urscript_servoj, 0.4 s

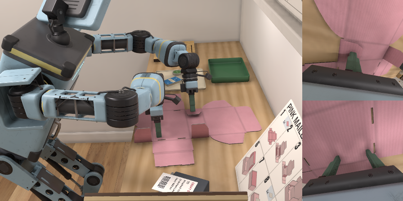R joints 123 19 -102 102 -92 78 -103, 468 -41 15, 1 0 -100, 9 -100 0, 79. L joints 113 28 -90 76 99 -66 50, 612 89 24, 4 -40 -92, 8 -91 40, 0. Torso joints 351. Base. Camera 576 -1161 764, -10 87 -48, 99 7 -8
servoj([2.1400, 0.3391, -1.7842, 1.7779, -1.5975, 1.3639, -1.7914]) # right
rq_move(72) # right
servoj([1.9775, 0.4877, -1.5625, 1.3299, 1.7261, -1.1587, 0.8706]) # left
rq_move(255) # left
set_torso([0.351])
set_base([0.000, 0.000, 0.0000])

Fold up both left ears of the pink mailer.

servoj([2.1172, 0.3314, -1.8027, 1.7635, -1.6179, 1.3450, -1.7941]) # right
rq_move(70) # right
servoj([2.0811, 0.5186, -1.5843, 1.3685, 1.7018, -1.3229, 0.9176]) # left
set_base([0.000, 0.000, -0.0002])
